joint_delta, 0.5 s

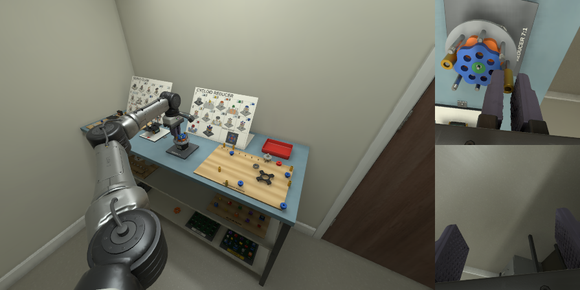R joints -8 112 26 114 -63 95 -148, 377 -427 292, 0 0 -100, 0 -100 0, 94. L joints 88 121 -83 66 89 -95 -91, 32 855 135, 0 0 -100, -58 -81 0, 12. Torso joints 293. Base. Head 84 35. Camera 169 88 580, 9 82 -57, 99 -10 0

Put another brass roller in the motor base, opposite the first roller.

L508502482504501512501496 B500500500
